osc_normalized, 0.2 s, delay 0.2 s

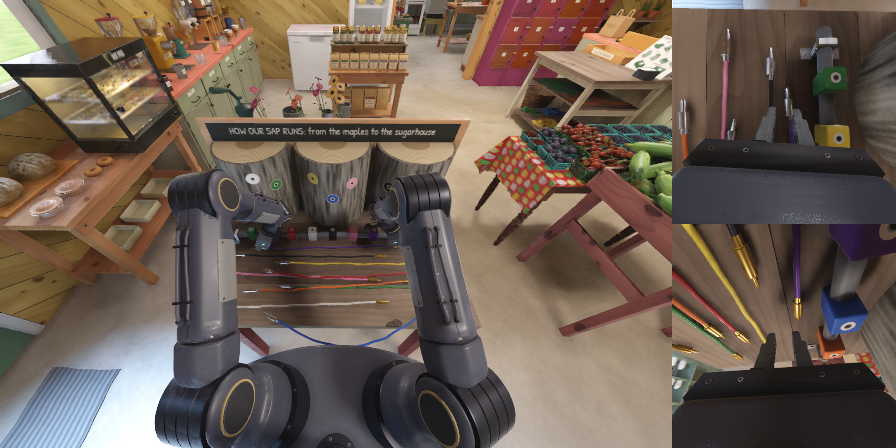R 543 -260 52, -6 -50 -87, 99 -12 0, 23. L 549 295 52, 5 50 -86, 99 -11 0, 23. Base. Head 0 50. Camera 51 0 773, 64 0 -77, 0 -100 0

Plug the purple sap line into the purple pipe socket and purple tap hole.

[0.051, 0.046, -0.045, -0.001, 0.000, 0.028, 0.59, 0.019, 0.017, -0.034, 0.000, 0.001, 0.077, 0.58, 0.000, 0.000, 0.000, 0.000, 0.000]
